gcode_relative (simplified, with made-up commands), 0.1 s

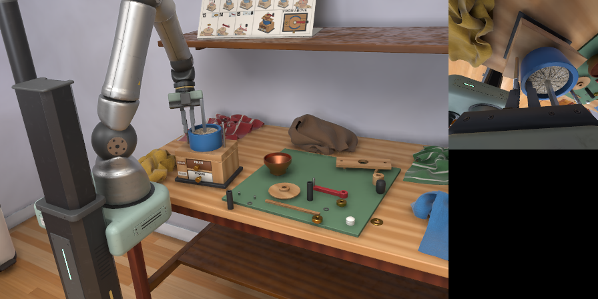R 357 2 178, -29 -22 -93, 61 -80 0, 14. Base. Camera -669 -827 649, 76 52 -39, 53 -84 -8

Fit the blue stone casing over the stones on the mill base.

G91 G1 X0.6 Y0.2 Z7.1 A0.2 B-0.3 C-0.8 S23.1
